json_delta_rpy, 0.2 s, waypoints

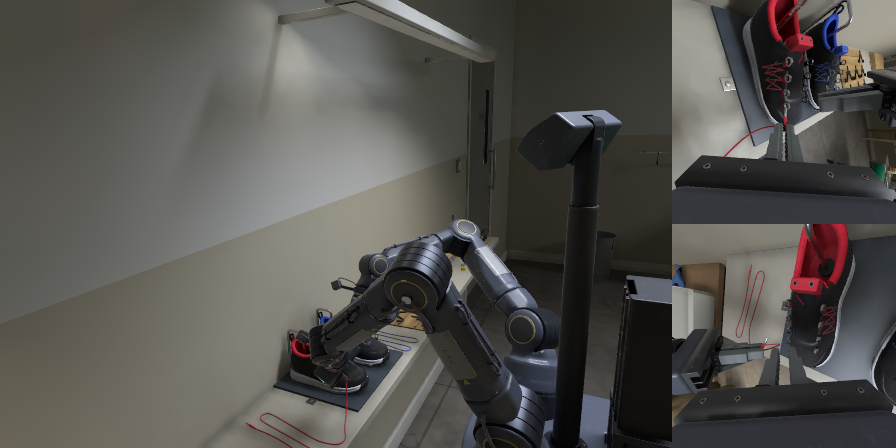R 490 0 132, 10 54 -83, 27 -82 -50, 12. L 466 75 104, 18 -69 -70, -33 -71 62, 4. Base. Camera -27 975 719, 47 -85 -23, -88 -48 -4

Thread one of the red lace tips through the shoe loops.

{"right": {"position": {"x": -1.2, "y": -12.5, "z": 1.6}, "rotation": {"roll": -9.0, "pitch": -5.6, "yaw": 13.7}}, "left": {"position": {"x": 6.2, "y": 1.7, "z": -7.6}, "rotation": {"roll": 4.8, "pitch": -11.0, "yaw": -11.4}, "grip": 0.00}, "base": {"forward": -0.2, "left": -0.5, "turn_left": 0.0}}
